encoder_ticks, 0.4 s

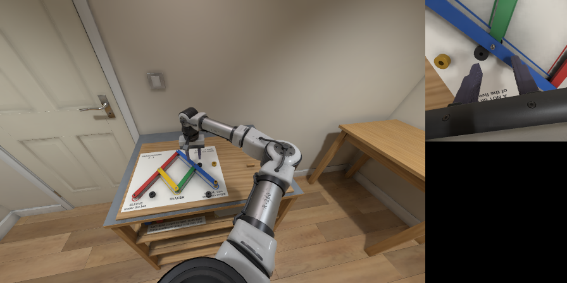R joints 49 95 -88 96 -85 92 -129, 772 -5 874, 0 -1 -100, 6 100 -1, 44. Torso joints 569. Base. Camera 255 -14 1373, 78 -13 -62, -16 -99 0
2602,3134,1048,3142,1085,3090,583,44,569,0,0,2048

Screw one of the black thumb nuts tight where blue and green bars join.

2636,3153,1045,3153,1110,3082,1008,44,569,0,0,2048
